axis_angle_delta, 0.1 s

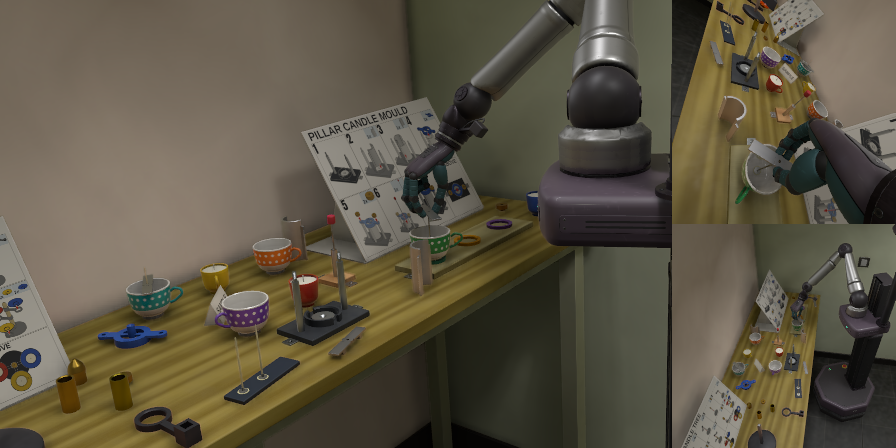R 413 -195 123, 0 0 -100, 85 53 0, 14, tips 14 32 124, 23 61 125, 7 61 125, -10 43 56, -22 42 51. Base. Camera -2 1327 590, 36 -89 -29, -93 -35 -10

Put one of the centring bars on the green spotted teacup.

position: 0.0 -0.1 -1.7; rotation: -0.79 -0.56 -0.24 0.1; gripper: 0.0; thumb: 0.1 1.2 -0.4; index: 0.0 -0.7 -0.3; middle: -0.1 -0.6 -0.2; ring: 0.0 0.0 0.0; little: 0.0 0.0 0.0
